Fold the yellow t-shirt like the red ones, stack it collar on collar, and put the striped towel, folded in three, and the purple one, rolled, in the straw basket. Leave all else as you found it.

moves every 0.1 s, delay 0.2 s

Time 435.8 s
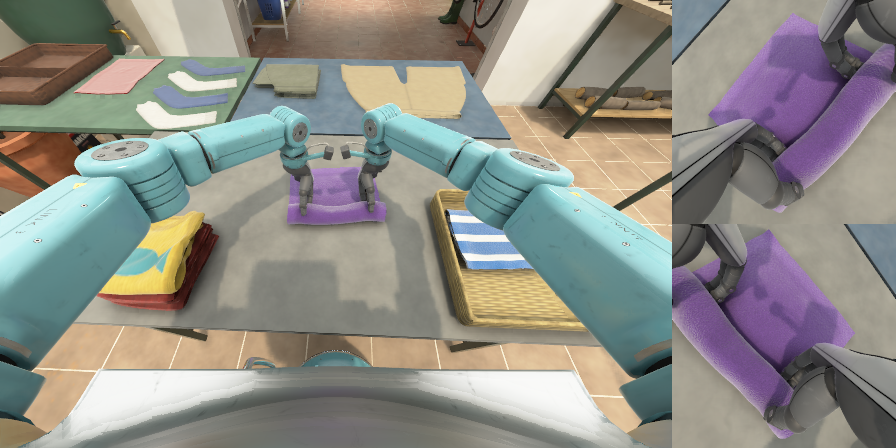C556 R523625347509575435489566575034t515522625i521571625m504572625e562559302 L479625344497576435497435424034t515478625i521429625m504429626e434556302 E500556

R500499508507500501500 L500500509508500499500
R500499507507500501500e509497501 L499499509508499499500
R500499507508501501500 L499499508508499500500
R500499507508500501500 L500499507508500500500
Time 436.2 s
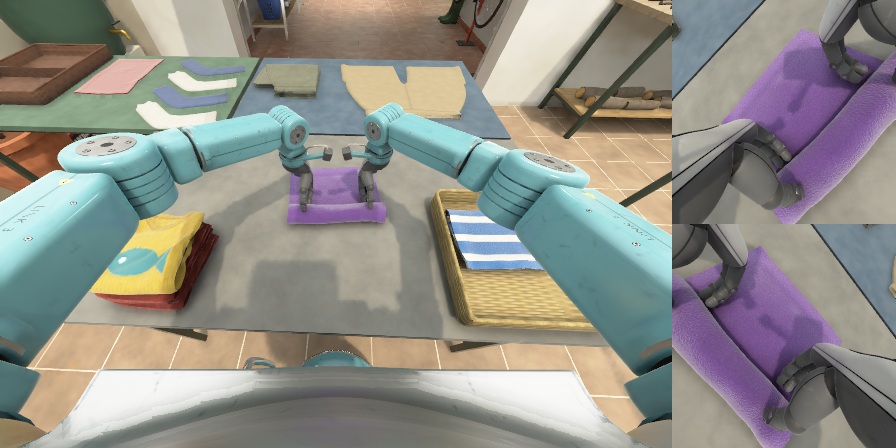C556 R523625351508583445488556582035t515522624i521572625m504572625e566560301 L479625349498583445497445417036t515478625i521428625m504428626e431554303 E500556

R500499507508500501500 L500499507509500500500
R499499507508500501500 L499499507509500500500
R499500507508500501500 L499499507508500499500
R500500507508500501500 L499500507508500499500
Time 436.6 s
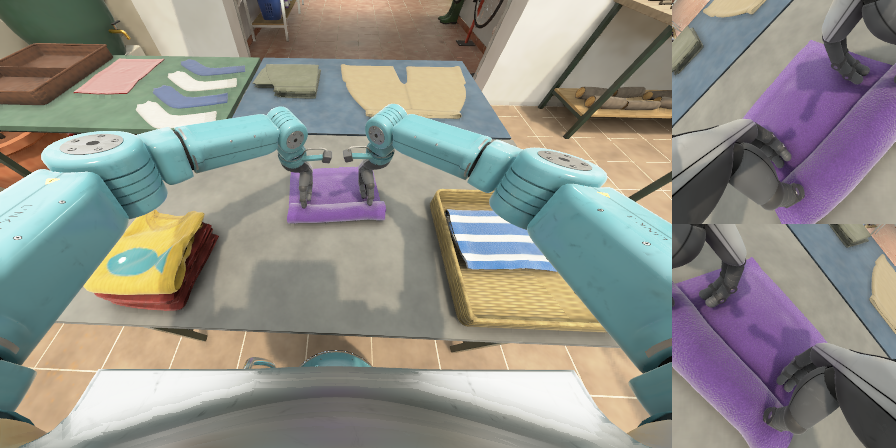C556 R523624354507589455488545588035t515522624i521572625m504572625e571559301 L479624352498590455497455411036t515478625i521428625m504428626e428553302 E500556

R500500507508500502500 L500500507508500500500
R500500508 L500501507
R500502508 L500501508
R499502508 L500503508
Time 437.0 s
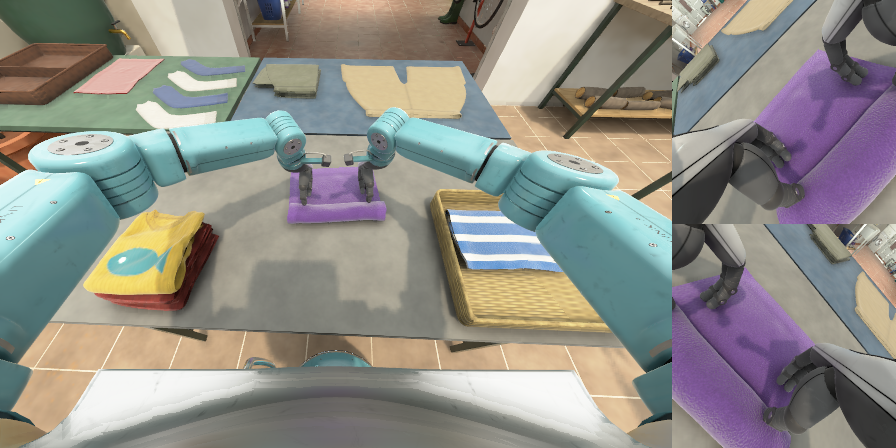C556 R522624358505594466487535593035t515522624i521572625m504572625e574559300 L478625356498594466497466406036t515478625i521428625m504428626e425553302 E500556

R500502507 L500503507
R500501504 L500501504
hold
hold
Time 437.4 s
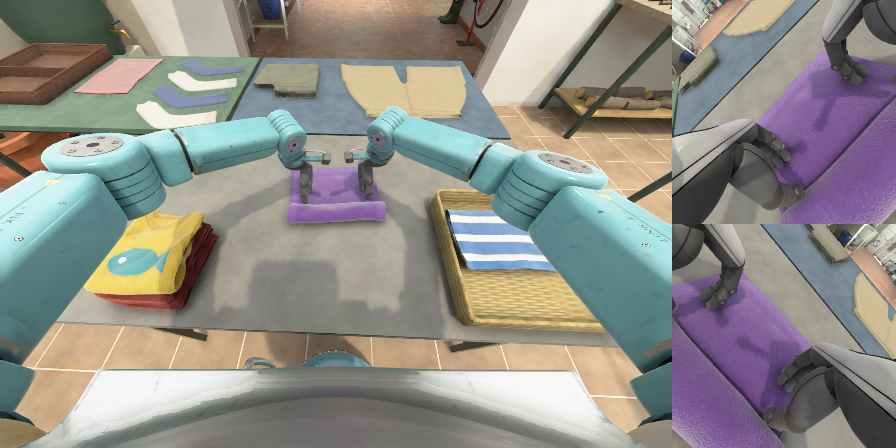C556 R522625361505594465487535593035t515522624i521572625m504572625e571560301 L478625359499594466497466406036t515478625i521428625m504428626e427554302 E500556

R500493501502500500500t500497500i500502500m500502500 L500493500502500500500t500502500i500498500m500498500
R500486500503500500500t500492500i500508500m500508500 L499486500504500500500t500508500i500493500m500493500
R500485495504500501500t500487500i500513500m500513500 L500485495504500500500t500513500i500487500m500487500e488488500
R500490489505500501500 L501489488504500500500
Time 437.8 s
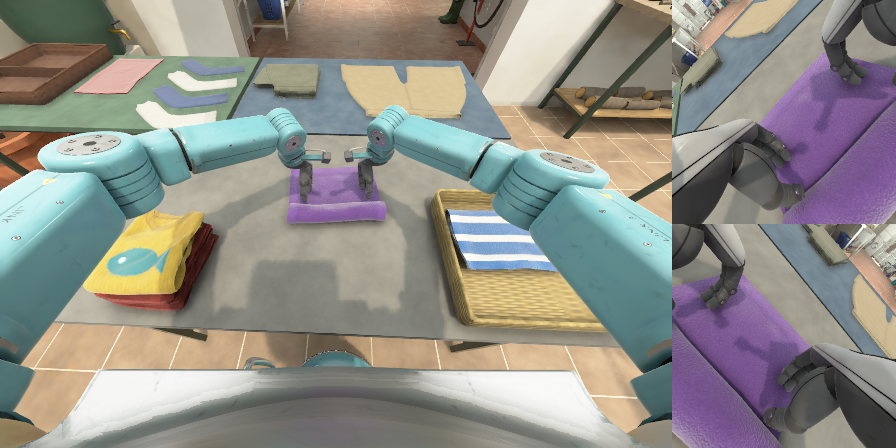C556 R522622361505595468487533594040t515519625i521574625m504575625e573558301 L478623359499595469497469405040t515480625i521426625m504426626e425552302 E500556

R501493484505500501500 L501493484505500499500
R501495482505500501500e522497495 L501496481506500499500
R501498484507500501500 L500497483507500500500
R501499487508500501500 L500498487508500500500
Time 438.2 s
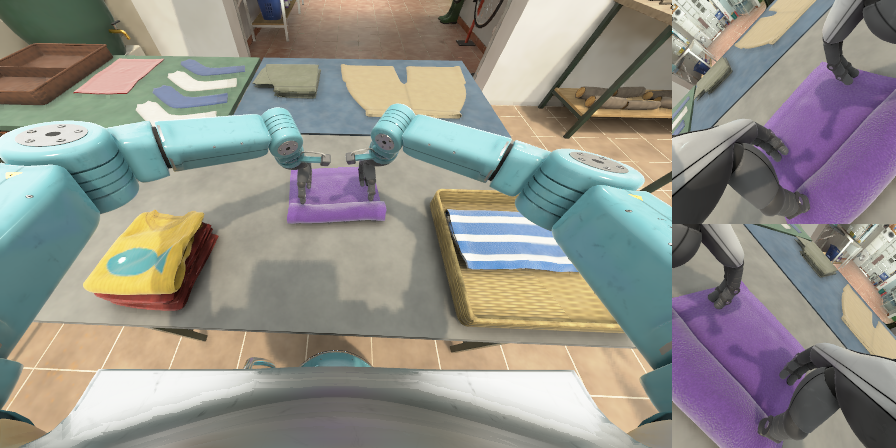C556 R522619357503596474486526596061t515509625i521585625m504585625e579558299 L478619354499597475497475403061t515491625i521415625m504415626e420550301 E500556

R501500487509500501500 L500500488509500500500
R501500487509500501500 L501501488509500500500
R501502485511500501500 L501503486511500500500
R501505485514500502500 L500506485514500500500
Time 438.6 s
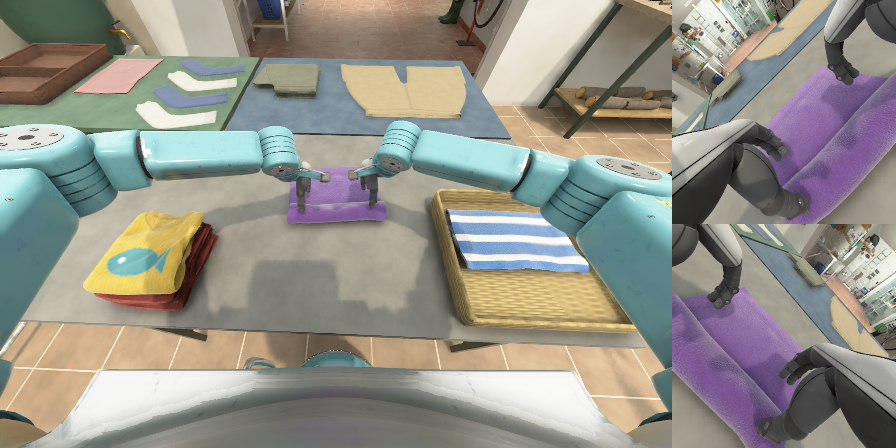C556 R523619351502599488486512598061t515509625i521585625m504585625e589559296 L479619348499599489497489401062t515491625i521415625m504415626e413550299 E500556

R501509485515500502500 L500508485516500499500
R501509488515500502500 L501509488516500499500e494512494
R501510491516500502500 L501511491515501499500e498513495
R500511493516500503500 L501511493515501500500
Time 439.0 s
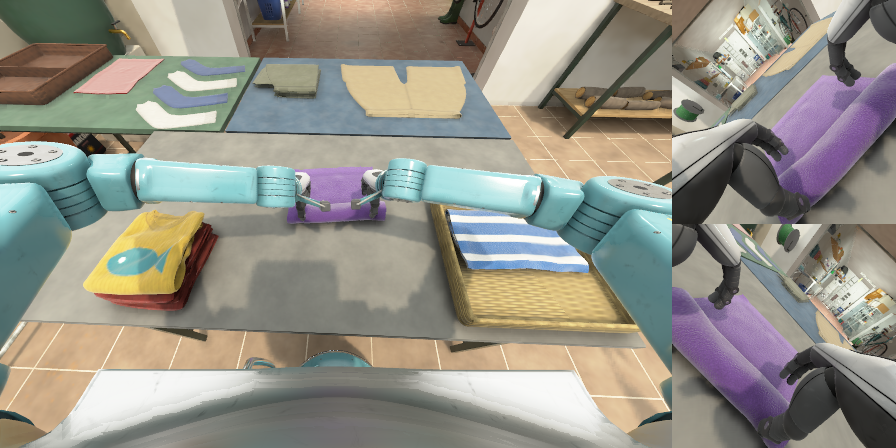C556 R523621346499600507486493599061t515509625i521585625m504585625e594563292 L479621344500600508497508400062t515491625i521415625m504415626e410553297 E500556

R500511495514500502500 L500511495514500500500
R500509497512500502500 L500508497512500500500
R500506499509500501500 L500506498509500500500
R500503499506499501500e501504498 L501503499506500499500
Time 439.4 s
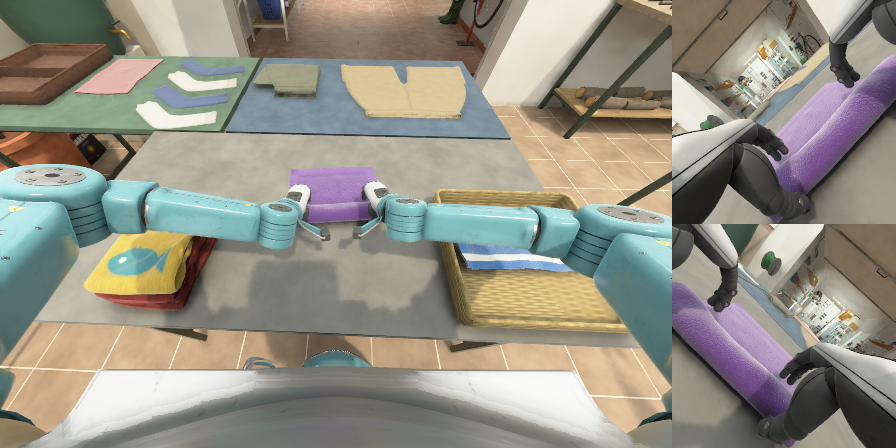C556 R523625344496596528487472595061t515509625i521585625m504585625e597570287 L479626342501596529497529404062t515491625i521415625m504415626e409560295 E500556

L500502499
R500500500501500500500 L499501500501500500500
L500500500
L500500500
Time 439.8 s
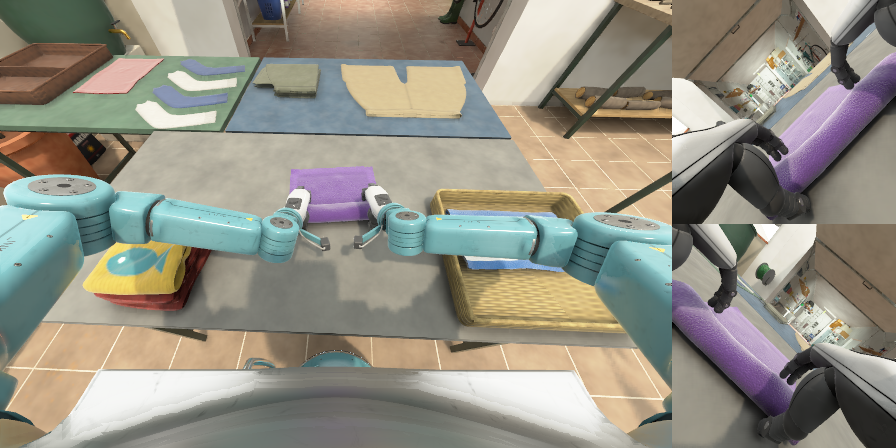C556 R523626344494594535487465593061t515509625i521585625m504585625e598572285 L479626341502593536497536407062t515491625i521415625m504415626e409563293 E500556

hold
Rt500507500i500494500m500495500 Lt500493500i500506500m500506500
R500501501t500513500i500488500m500489500 L500501501t500488500i500512500m500511500
Rt500513500i500488500m500488500 Lt500487500i500512500m500512500
R500501501t500511500i500489500m500488500 L500501501t500489500i500511500m500511500
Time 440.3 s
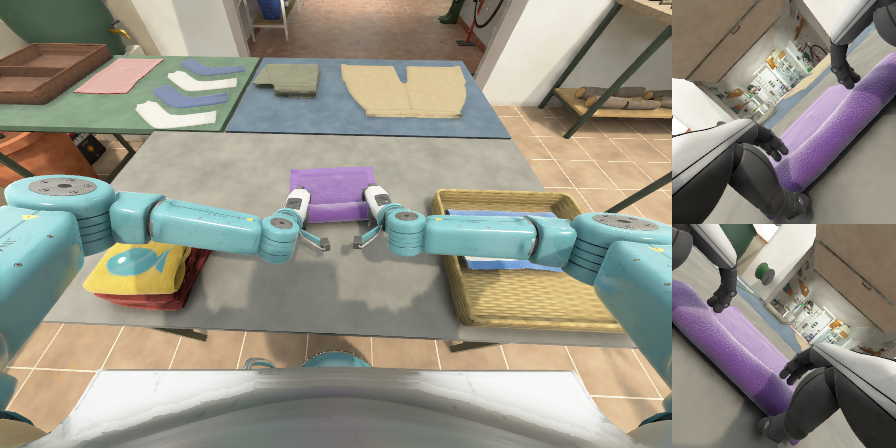C556 R523626344495593535487464593056t515511625i521583625m504583625e598572285 L479626342501593536497536407057t515489625i521417625m504417626e409563293 E500556

R500501501501500500500t500506499i500496500m500498500 L500501501501500500500t501487498i500508499m500505499
R500501502t502521495i499486497m500494499 L500502501t502473492i499517496m500510497
Rt503534488i499477493m500489497 L500502501t504464486i499524492m500513495
R500501501 L499502502t502475491i499518495m500511497
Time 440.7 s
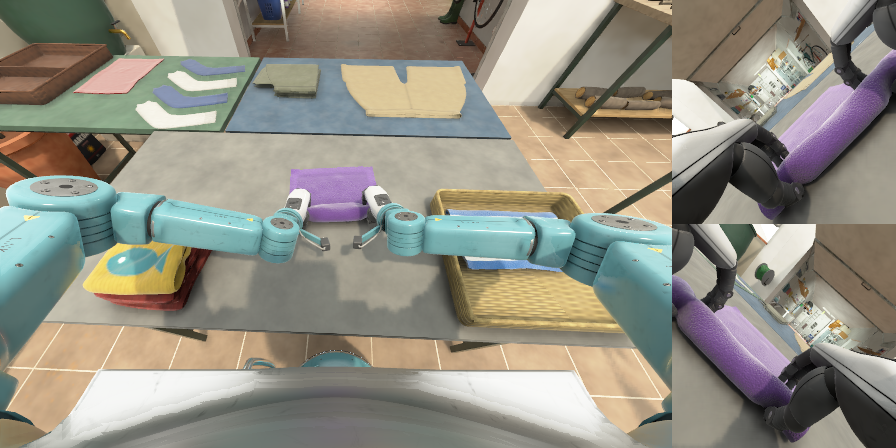C556 R523627344495593536487464592033t515524624i521571625m504572625e598573285 L479627342501593537497537407030t515474624i521430625m504429625e410564293 E500556

R500501502t501517494i500487496m500491498 Lt501487496i500513497m500507499
Rt500508497i500491498m500496499 L499502501t500496500i500507499m500503501
Rt499503500i500495500m500498501 L499502501500500500500t500499500i501506499
R500500501501500500500t499500501i500496500m500499501 Lt499500501i500505499
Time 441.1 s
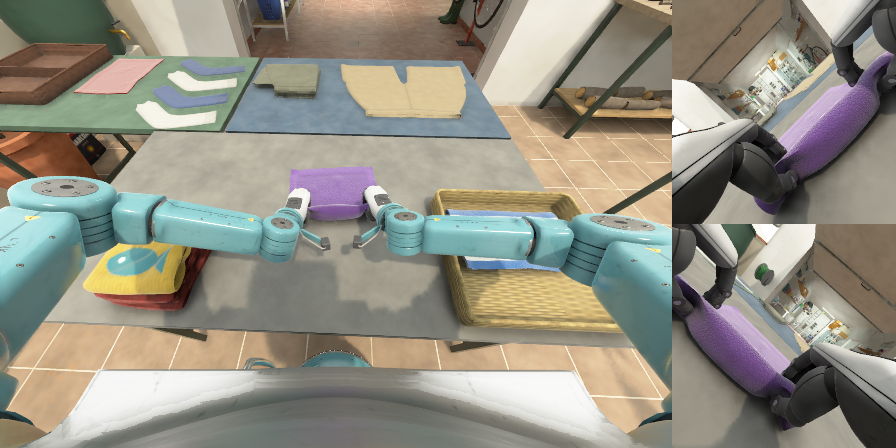C556 R523627345495593536487464592008t517539621i521562623m504564623e597573285 L479627343502593538497538407010t517461621i520437624m504436624e410564293 E500556

R500500501498500500500t499499501i500497500 L498502501497500501500t499501501i500504500m500502500e501494502
R500499501491500499500t499500501 L498500501491499501500t499502501i500502500
R500497502486500498500t499500500i500498500 L498499501486499501500t499502501
R500498501485500497500t499500500i500499500 L498499501484500501500
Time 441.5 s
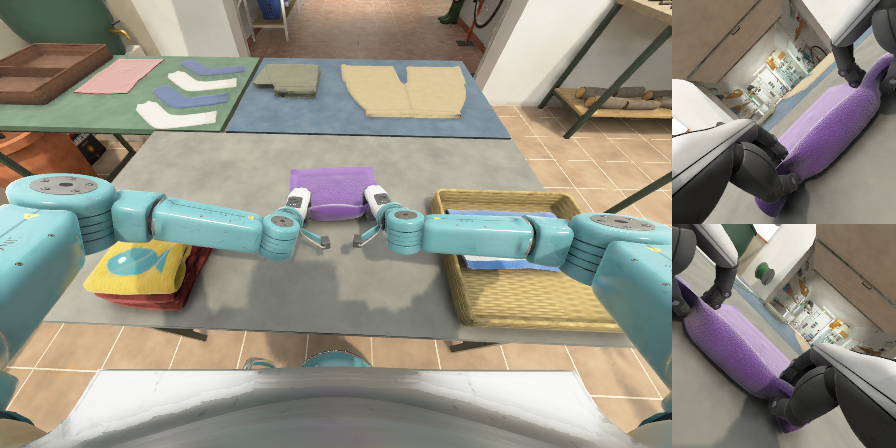C556 R523627345495594534487466593012t517535623i521561625m504563625e597573285 L479627343501594535496535406013t516465623i521437625m504437625e410563294 E500556

R500497500485500498500t499500500 L499499500484500501500t499501500
R500497500485500498500t499500500 L500499500484500500500i500501500
R500498500485500498500t499500500 L500499500484500500500t499500500m500501500e503486506
R499498501485500498500i500500501 L499499500484500501500
